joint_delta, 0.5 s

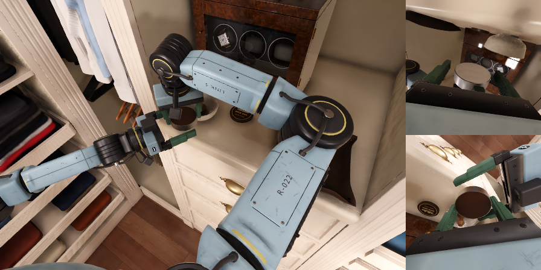R joints 95 56 -81 107 -91 95 -131, 463 -279 103, 17 0 -99, -3 100 0, 75. L joints 66 0 -84 78 -160 1 -135, 462 -278 87, 24 -97 0, 97 24 1, 100. Torso joints 441. Camera -2 -275 569, 64 -7 -77, -20 -98 -7

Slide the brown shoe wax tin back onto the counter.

R517531489479505505494490 L478590511612494522493510 T501
